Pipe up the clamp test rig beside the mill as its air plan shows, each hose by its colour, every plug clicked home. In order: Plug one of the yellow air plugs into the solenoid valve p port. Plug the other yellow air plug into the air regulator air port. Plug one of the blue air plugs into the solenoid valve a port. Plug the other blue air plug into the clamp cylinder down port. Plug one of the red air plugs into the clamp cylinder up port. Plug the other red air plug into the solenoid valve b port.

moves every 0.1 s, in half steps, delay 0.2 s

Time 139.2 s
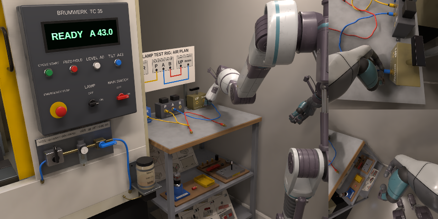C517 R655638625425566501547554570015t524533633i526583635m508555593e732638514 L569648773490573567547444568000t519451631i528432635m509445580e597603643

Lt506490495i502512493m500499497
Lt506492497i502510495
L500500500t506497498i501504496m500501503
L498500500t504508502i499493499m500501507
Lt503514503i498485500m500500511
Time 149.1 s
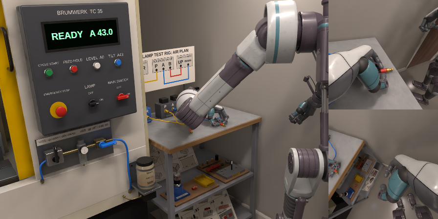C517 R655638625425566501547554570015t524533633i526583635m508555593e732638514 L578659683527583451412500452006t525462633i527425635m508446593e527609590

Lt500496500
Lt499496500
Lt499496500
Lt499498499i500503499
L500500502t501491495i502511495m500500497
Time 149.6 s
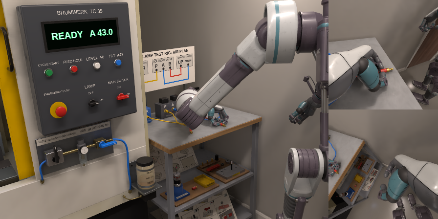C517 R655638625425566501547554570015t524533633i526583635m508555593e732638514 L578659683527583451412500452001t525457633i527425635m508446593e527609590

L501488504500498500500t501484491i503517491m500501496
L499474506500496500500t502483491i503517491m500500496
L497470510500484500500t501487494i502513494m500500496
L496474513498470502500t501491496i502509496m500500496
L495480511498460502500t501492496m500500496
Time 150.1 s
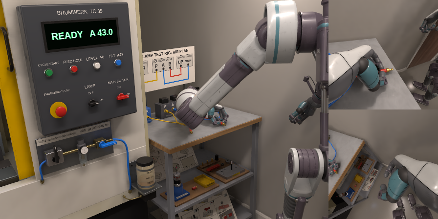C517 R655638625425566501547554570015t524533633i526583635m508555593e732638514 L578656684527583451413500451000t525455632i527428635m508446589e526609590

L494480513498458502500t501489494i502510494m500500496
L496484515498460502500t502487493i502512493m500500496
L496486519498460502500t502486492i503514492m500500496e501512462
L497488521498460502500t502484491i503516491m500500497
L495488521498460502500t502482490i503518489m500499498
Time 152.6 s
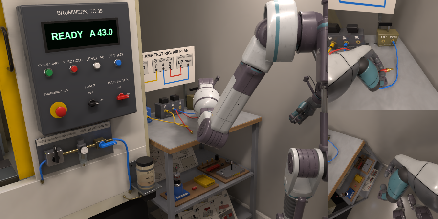C517 R655638625425566501548554570015t524533633i526583635m508555593e732638514 L571643722553580528563485424000t525455633i527428635m508444578e550629575

L497502537498460500500
L497504537498460500500
L497504537498460500500
L497504537498460500500
L496504535498458500500
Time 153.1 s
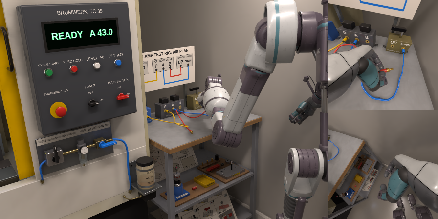C517 R655638625425566501548554570015t524533633i526583635m508555593e732638514 L568643731542579544585482450000t525455633i527428635m508444578e567634584

L498504534498458500500
L498504533498460498500e545490551
L498504533498460498500e515484551
L494506533498460500500e513482551
L494506533500460500500e513480553
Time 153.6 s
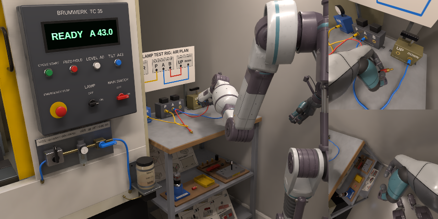C517 R655638625425566501548554570015t524533633i526583635m508555593e732638514 L566643741527579555596479484000t525455633i527428635m508444578e583633596

L496506531500460498500e511476553
L496506529500460498500e515474555
L495504527500460498500e509470557
L497506527500460498500e511470557
L493506525502460500500e524470557
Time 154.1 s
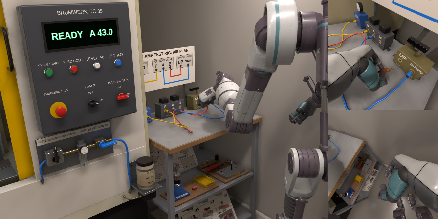C517 R655638625425566501548554570015t524533633i526583635m508555593e732638514 L564645749508578562595476518000t525455633i527428635m508444578e586628609

L497508523502460498500e537470556
L497506521502460498500
L495506521500462498500
L494508519500470500500
L494506517500480500500
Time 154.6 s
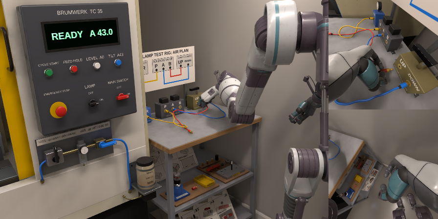C517 R655638625425566501548554570015t524533633i526583635m508555593e732638514 L561647755488577562582473550000t524455633i527428635m508444578e592620623

L495506509t503482490i504518489
Lt502486493i503514492m500500499
Lt501490495i502510494m500500498
Lt501492496i502509495m500500499
hold
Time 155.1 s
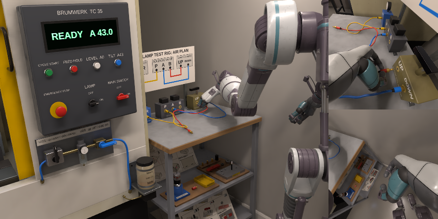C517 R655638625425566501547554570015t524533633i526583635m508555593e732638514 L559648758479578559573473562000t524455633i527428635m508444578e596615630

Lm500500501
hold
L498500502
L493498507
L487498512
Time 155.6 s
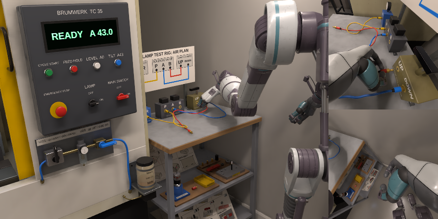C517 R655638625425566501547554570015t524533633i526583635m508555593e732638514 L559648758479578559573473562000t524455633i527428635m508444578e596615630

L491498509
L497500504
hold
hold
L499500504
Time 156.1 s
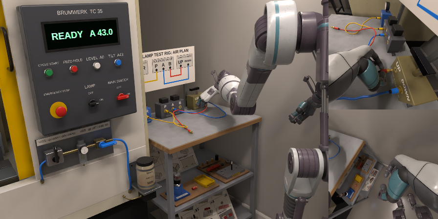C517 R655638625425566501547554570015t524533633i526583635m508555593e732638514 L558648760479578559573473562000t524455633i527428635m508444578e595613632

L495500509
L493500509
L495500509
L495500509
L495496509
L495496507
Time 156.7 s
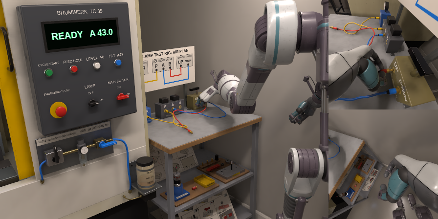C517 R655638625425566501547554570015t524533633i526583635m508555593e732638514 L556648762479578559573473562000t524455633i527428635m508444578e595612634

L497496506
L495498509t503489495i502511494
L491500511t503487494i502513493
L491500511t503486493i502515492
Lt504484491i503516490
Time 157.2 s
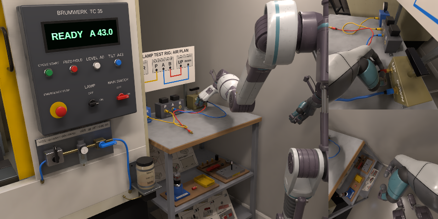C517 R655638625425566501547554570015t524533633i526583635m508555593e732638514 L556647763479578559573473562000t524455633i527428635m508444578e594611635

Lt504482490i504518489
Lt504481489i504519488
Lt504481490
Lt503485493i503515492
L498500502t501495498i500505498
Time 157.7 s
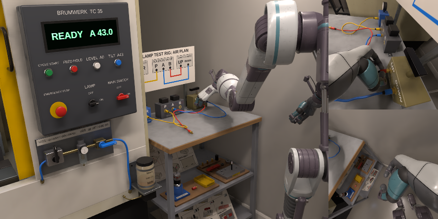C517 R655638625425566501547554570015t524533633i526583635m508555593e732638514 L555647764479578559573473562000t523455633i527428636m508444578e594610636

L500500500t500501500i499500500
Li500499500
L502502500500498500500t500501500i500499500
L507504495500486500500t500501500i500499500
L513504488500472500500t500504500i499497500
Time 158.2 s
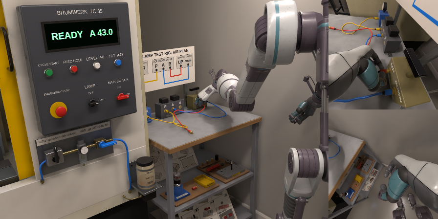C517 R655638625425566501547554570015t524533633i526583635m508555593e732638514 L555647764479578559573473562000t523456633i527427636m508444578e594610636

L516504484500464502500t500504500i499496500
L516504484500466502500
L511502489498478500500t501501500i500499499m500501506
Lm500503511
L500500498500498500500i500501500m500501514
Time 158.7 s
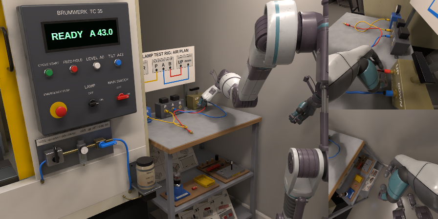C517 R655638625425566501547554570015t524533633i526583635m508555593e732638514 L557648761466577554558472577006t523460633i526422636m508444578e600606640

Lm500499514
Lm500498510
Lm500498507
Lm500499504
Lt500499500i500502499m500500498
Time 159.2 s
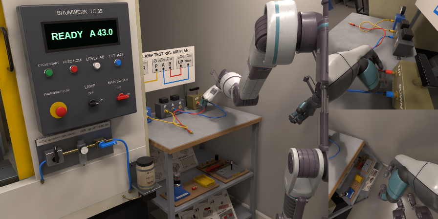C517 R655638625425566501547554570015t524533633i526583635m508555593e732638514 L557648760464577552555472579005t524460633i526423636m508445596e600605641

L498500502t500496500i501505500m500501495
Lt500496500i501505500m500501495
L498500502t500496500i500505500m500501497
L498500502t500497500i500505500
Lt500497500i500505500m500500499
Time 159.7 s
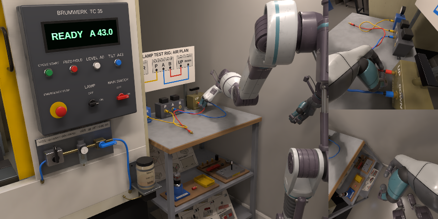C517 R655638625425566501547554570015t524533633i526583635m508555593e732638514 L557648760464577552555473579000t524457633i527427636m509445595e600605642

L499500504t500502500i501505500
L495502509t501499499i501503498
L490502513t502492496i502509495m500500497
L486502518t503484493i503515491m500501496
L484502520t505480490i504520488m500500496
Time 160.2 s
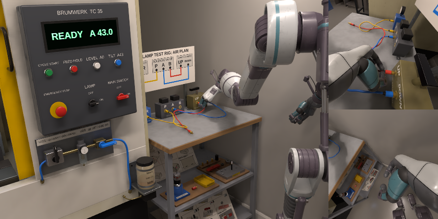C517 R655638625425566501547554570015t524533633i526583635m508555593e732638514 L557648761464577552555473579000t523456633i527431636m509446593e600604642

L483502522m500500496
L479504525m500500496
Lm500500496
Lt506481490m500500496
hold
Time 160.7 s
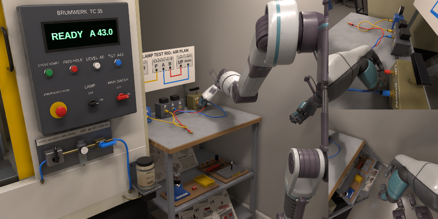C517 R655637624424566501547554570015t524533633i526583635m508555593e732638514 L556648763464577552555473579000t521453632i527431635m509446587e600601644

Lm500500496
L486504516
L495504505
L503502494m500499498
L503504492
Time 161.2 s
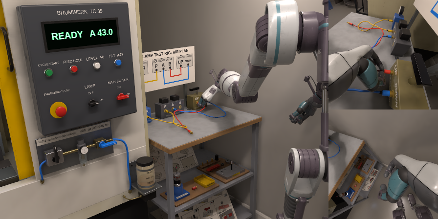C517 R655638624424565501547554570015t524533633i526583635m508555593e732638514 L556648763464577552555472579000t521453632i527431635m509445581e600602644

hold
hold
hold
L500500500t506480489i504518488
Lt504487493i502510492m500501503
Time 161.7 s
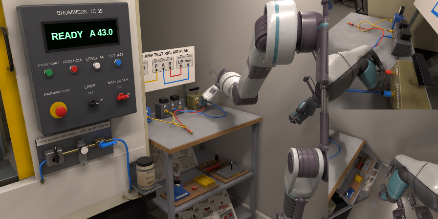C517 R655638625425566501547554570015t524533633i526583635m508555593e732638514 L556648762464577552555472579000t521454633i528434635m509444579e600604643

L498498500t503501498i500495498m500502508
Lt503511502i498485500m500500510
L502488498500504500500t503515503i498483501m500500509
L507476493500512500500t502513502i498487501m500499508
L510466485500522500500t500505499i499496500m500500506
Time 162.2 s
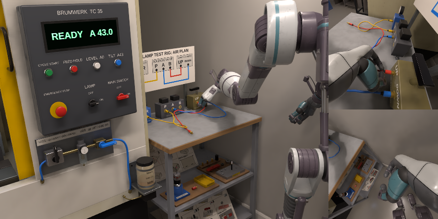C517 R655638625425566501547554570015t524533633i526583635m508555593e732638514 L556648762464577552555473579000t523456632i527428634m509446586e600603643

L513460476500528498500m500500502e481550448
L513470476500530498500t499499499i500501500m500500499
L508482485500526500500t500499500
L505496493
hold
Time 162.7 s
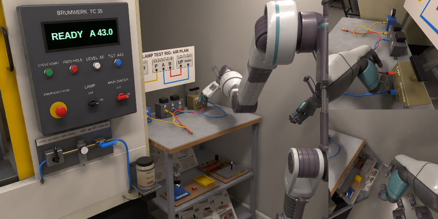C517 R655638625424566501547554570015t524533633i526583635m508555593e732638514 L559640758475578558569472567016t524468633i526416635m509446594e597613633

hold
L498500500500500500500
L498498500500502500500t500501500i500499500
L498498498500510498500
L498496498498520498500
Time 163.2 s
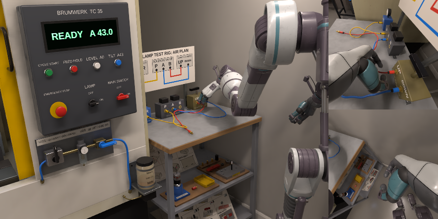C517 R655638625425566501547554570015t524533633i526583635m508555593e732638514 L560640757478578559573473563015t524467633i526417635m509446593e596615631

L493496495496530499500
L493494493496536499500
L493494489496540497500
L490494485496542497500e448522460
L488494481496542497500e444518459
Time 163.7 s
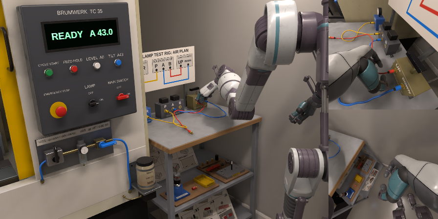C517 R655638625424566501547554570015t524533633i526583635m508555593e732638514 L560639756490579560584474548017t524468633i526416635m509446593e591618625

L487496479496540497500e446516459
L487494477496540499500
L484496474494540499500
L484496472494542499500
L482494470494542499500
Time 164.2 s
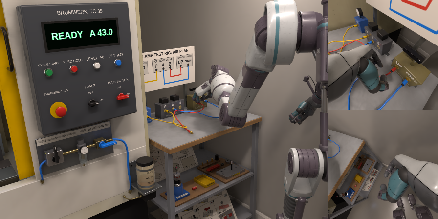C517 R655638625424566501547554570015t524533633i526583635m508555593e732638514 L558637751513582556595474516017t524468633i526416635m509446593e578623615

L482496468496540499500
L480496466496540499500e436500458
L479498462494540501500e432496456
L479496460494542501500
L479498460494542501500
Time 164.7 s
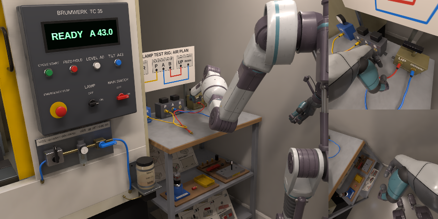C517 R655638625424566501547554570015t524533633i526583635m508555593e732638514 L555636743530585544595475483017t524468633i526416635m509446593e564625605

L478498458496540501500
L478498458496540501500
L476498457496540501500
L476498457496540501500
L476500455496540502500
